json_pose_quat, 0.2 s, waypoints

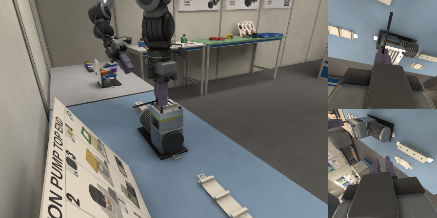R 299 -293 227, 0 71 -70, 0 -70 -71, 20. L 433 18 198, 0 0 -100, -30 -95 0, 4. Base. Camera 854 408 434, -67 -61 -42, -66 75 -3
{"right": {"position": [0.299, -0.293, 0.227], "rotation": [0.384, -0.923, 0.002, 0.000], "gripper": 0.020}, "left": {"position": [0.433, 0.018, 0.198], "rotation": [0.000, -0.988, 0.154, 0.001], "gripper": 0.004}, "base": [0.000, 0.000, 0.000]}

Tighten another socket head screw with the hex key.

{"left": {"position": [0.433, 0.017, 0.197], "rotation": [0.000, -0.988, 0.155, 0.001], "gripper": 0.000}}
